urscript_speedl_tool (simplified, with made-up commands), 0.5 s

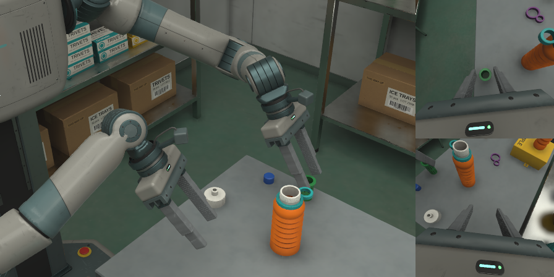R -9 810 830, 56 82 -15, -26 0 -97, 70. L 230 843 1029, 42 87 -26, -54 0 -84, 52. Camera 908, 0 58 81, 100 0 0

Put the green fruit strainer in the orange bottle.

right: speedl(in_tool([0.000, 0.000, 0.000, 0.00, 0.00, 0.00]), a=5)
right: rq_move(116)
left: speedl(in_tool([0.029, 0.006, -0.046, -0.01, 0.00, 0.01]), a=5)
left: rq_move(186)
